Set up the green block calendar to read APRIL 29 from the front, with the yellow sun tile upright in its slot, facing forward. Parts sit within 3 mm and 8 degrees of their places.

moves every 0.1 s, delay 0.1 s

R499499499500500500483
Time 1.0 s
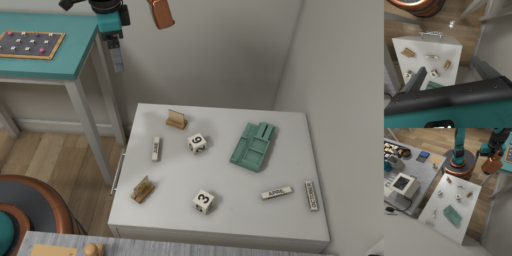C550 R452627416500600500475500597110

R505504497500499501500
R513511493499498503500
R525522488498496506500
R535531483497495509500
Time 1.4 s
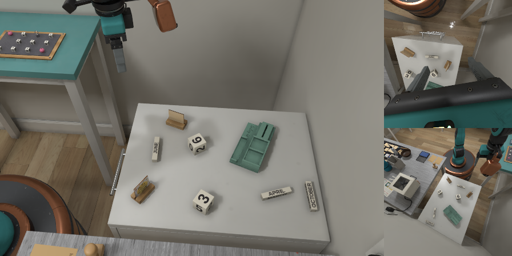C550 R455629415498600500474500597093

R542538479497494510500
R546541477496493511500
R547543476496493511500
R548543476496492511500
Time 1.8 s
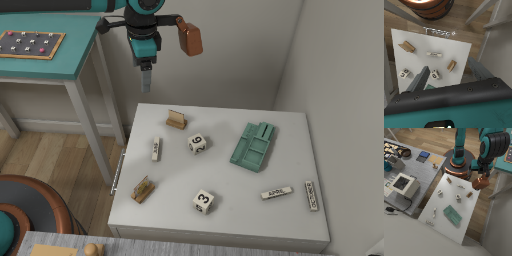C550 R468642408487599496467500594093

R548543476495492511500
R548543476495492510500
R548544476495493510500
R547544477495493510467
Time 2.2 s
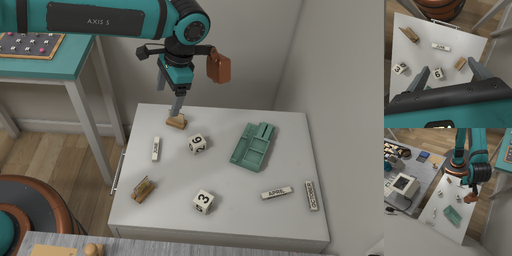C550 R484656401475596489459500591093

R545545478495493510500
R540546480495494509500
R531542484496495507500
R520536489497497504500
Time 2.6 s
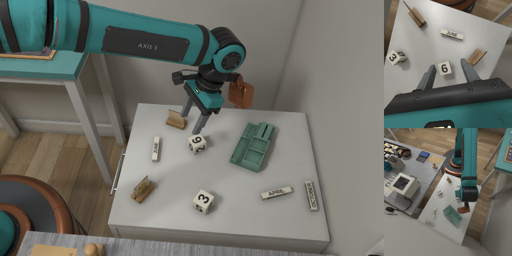C550 R499671394465592482453499588060

R511524494498498502500
hold
hold
hold
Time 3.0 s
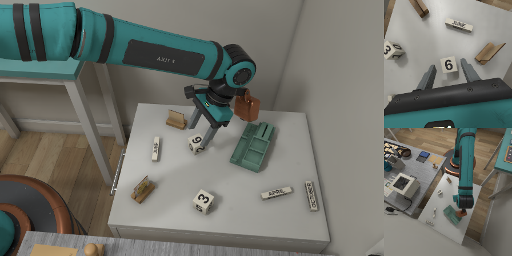C550 R503679392463591479451500587060

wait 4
R498498499
hold
hold
hold
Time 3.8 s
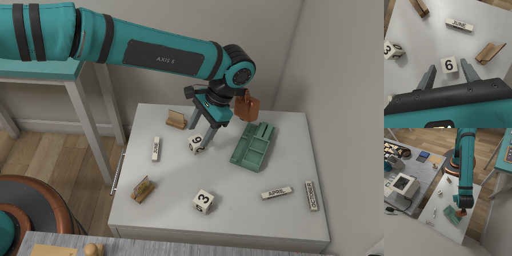C550 R503679391463591479450500587060

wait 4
R500506500
R500514501
R500520501
R500520501
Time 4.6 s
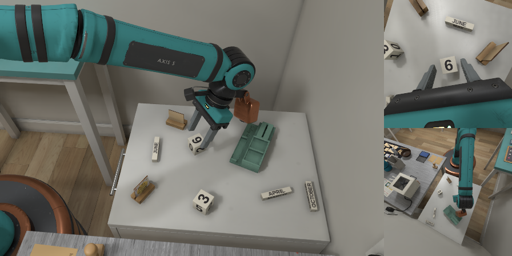C550 R503682392463591479451500587060

R500516500
R500512500
R499507500
hold
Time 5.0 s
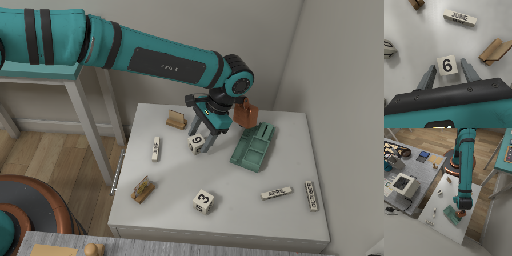C550 R503687392463591479451500587060

hold
R500499499500499499469
hold
hold
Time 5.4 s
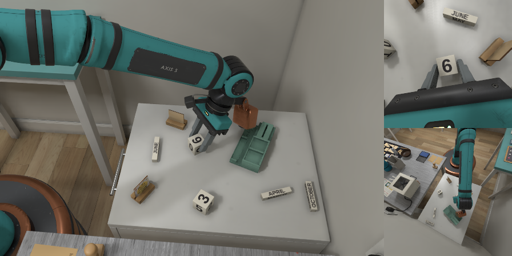C550 R503688392464591479450500587040

R499498500500500500500
hold
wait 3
R500486499501501499500
R503472498502503497500
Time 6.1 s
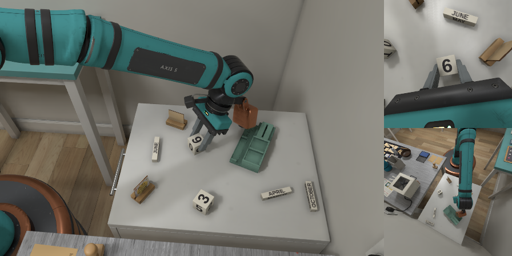C550 R503688392464591479450500587039

R510459496506508488500
R519455493510514480500
R526463491512519471500
R530475489513522466500
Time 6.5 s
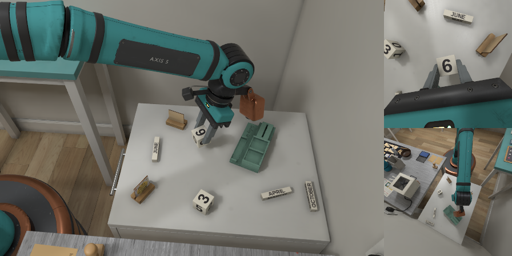C550 R507676391475596488459501591039

R532487489511523463500
R534493489510523461500
R534497489507524460500
R533498488504523460500
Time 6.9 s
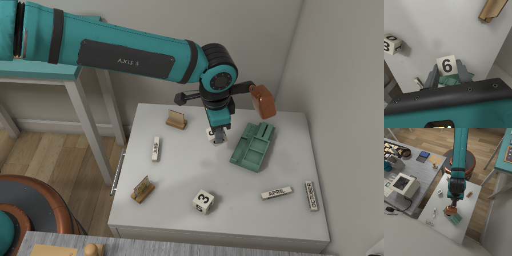C550 R518672387514599501484501599039

R530498490501521463500
R526498492499519467500
R523499493498517470500
R520499494497515473500
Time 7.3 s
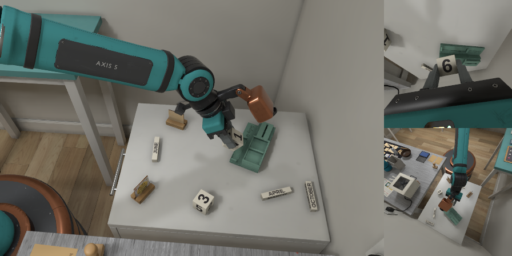C550 R527671383551586494509501600039

R519500495497513476500
R518500496496512478500
R518501496495513478500
R519503495493514477500
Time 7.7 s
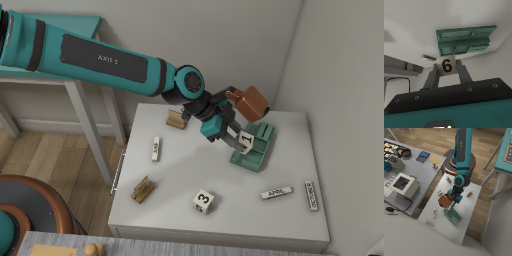C550 R534672381570569481525501597039

R521505494492515475500
R519510495492513478500
R514515497494509483500
R508516498496505489500
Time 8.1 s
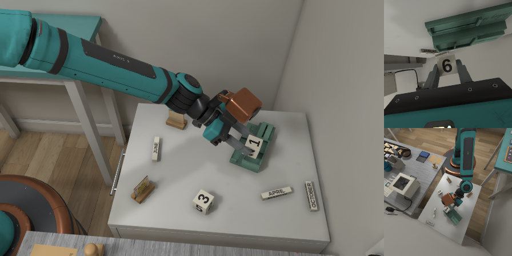C550 R540674379580548465540501592039

R504511499
hold
hold
hold
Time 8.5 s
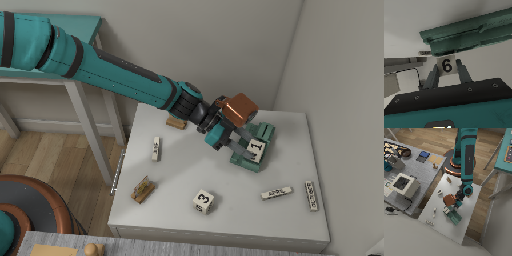C550 R542678379582542461543500590039

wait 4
R499499500
R499500500
R498501500
R499503500
R499503500
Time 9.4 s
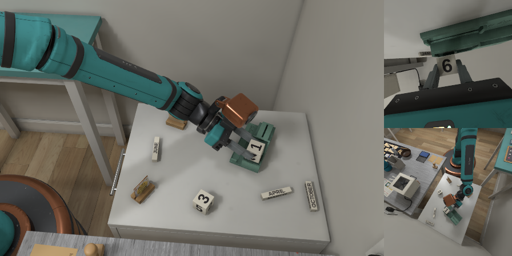C550 R542679379582542461543500590039

R499504500
R499504499
R499505499
R499504499
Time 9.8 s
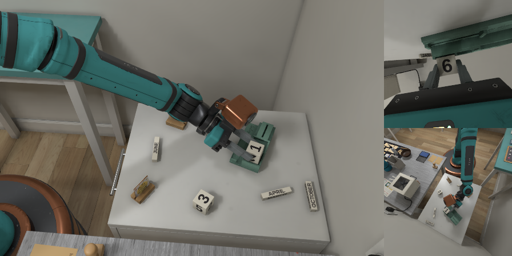C550 R542680379582542461543500590039

hold
R499502500
hold
hold
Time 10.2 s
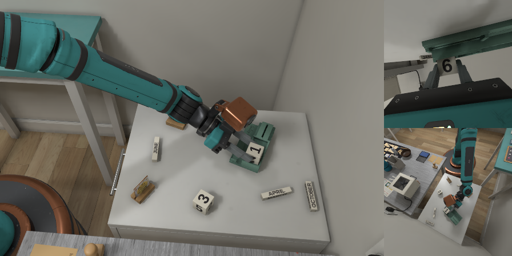C550 R542682379582542461543500590039

hold
R499499499500501500510
R499499499500501500509
hold
hold
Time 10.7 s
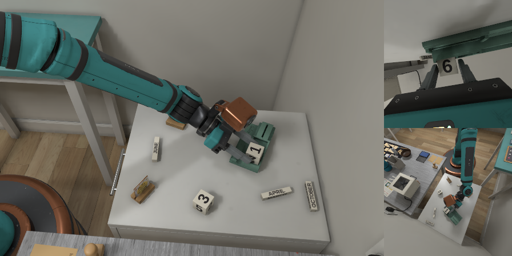C550 R542682379582542461543500590048

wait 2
R500485500
R498472499501499501500
R488460496502494505500
R476458492504488509500
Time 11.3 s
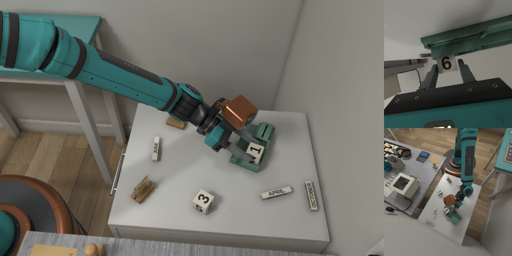C550 R542679379582542461543500590048

R468468489505483513500
R464481488505481514500
R463492488504481515500
R464496489504482515492
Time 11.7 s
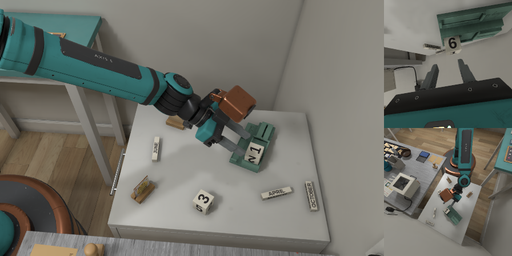C550 R533668376581554475529501596048

R468497490503483513500
R472497491502485512500
R475498492501486511500
R476498493501487510500
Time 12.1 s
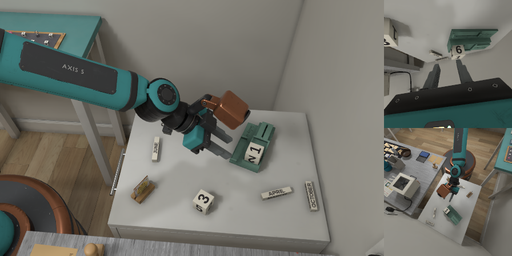C550 R522668373574566492510501599040

R476498493501487510500
R474499492500487511492
R470499491499485513500
R466499490498483514500
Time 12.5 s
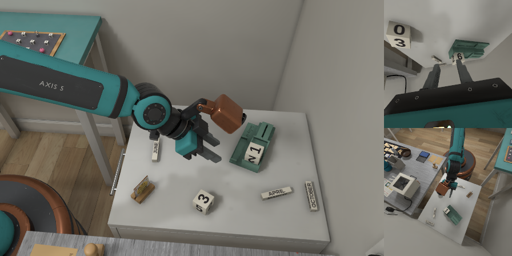C550 R515668370567575502496501600032

R464498491498481515500
R459498489497478517491
R448498485494472522500
R437499481490467525500
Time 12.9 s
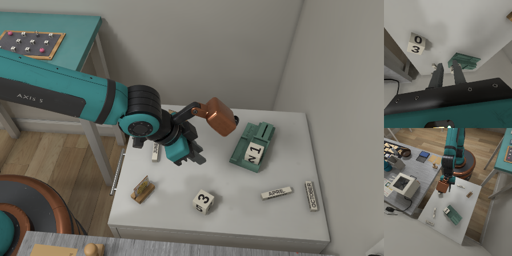C550 R503667367552585512476501597023

R429498478486463527500
R428501477483463527500
R431509478482465525500
R442516481483470520500
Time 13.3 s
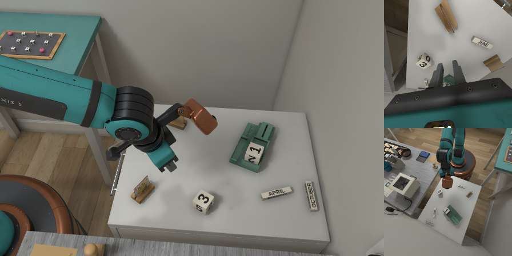C550 R483668360521597514441502581023

R459522486487479514500
R477522491492488508500
R490515496
hold
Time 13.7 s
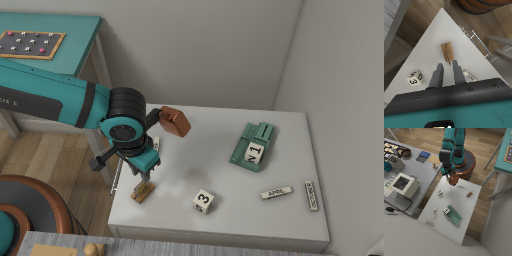C550 R468674356502600502421500561023

hold
hold
R499499499
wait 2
R499499500
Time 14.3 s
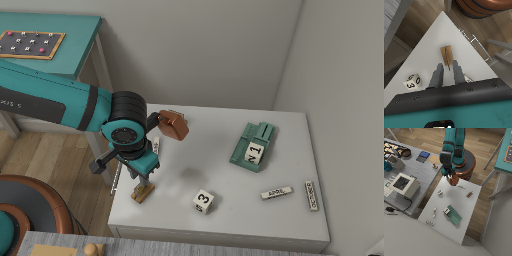C550 R467676355500600500420500560023

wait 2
R499509500
R500518500
R500522500
R500518500
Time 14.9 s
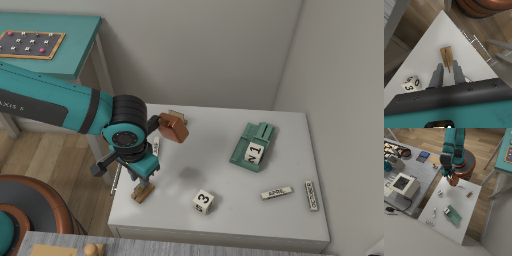C550 R467679355500600500420500560023

R499511500
hold
hold
R499499500500501500477
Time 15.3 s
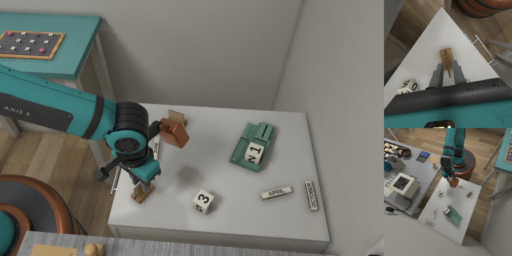C550 R467683355500600500420500560023

hold
hold
hold
hold
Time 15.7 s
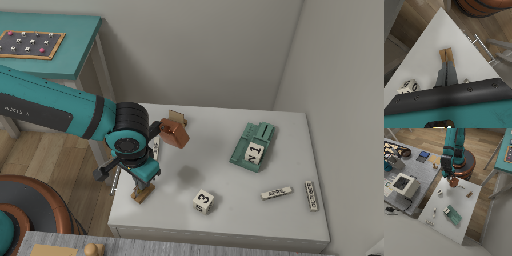C550 R467683355500600500421500561002

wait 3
R499489500
R500477500
R505460503500505499500
R512450506500512500500
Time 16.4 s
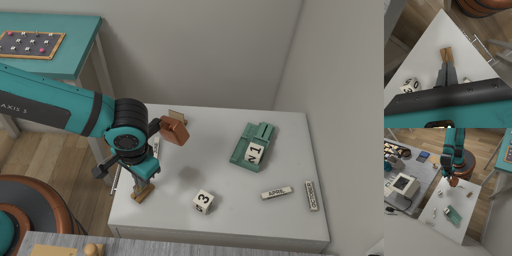C550 R467679355500600500421500561002

R525450514499525500500
R538457521499537500500
R549471528500548500500
R555483531500554500500
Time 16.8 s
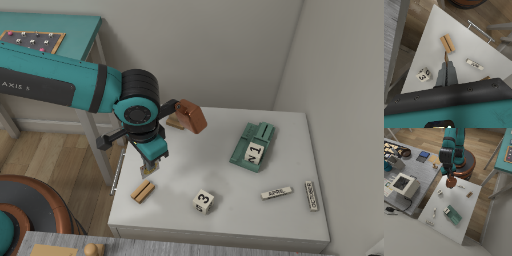C550 R476664360500600500442501581002

R558493532500558500500
R559497533500559499500
R559499533500559499500
R559499533500559499500
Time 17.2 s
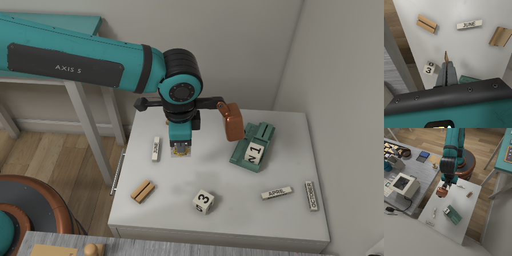C550 R495662370500600500503500600002

R559499534500559500500
R560499534500559500500
R560499534500559500500
R559499533499559500500
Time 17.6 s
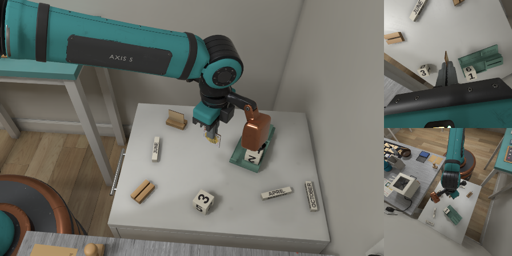C550 R514662381500600500564500577002

R559500533499559500500
R559500533500559500500
R560502533500559499500
R558505532500558499500
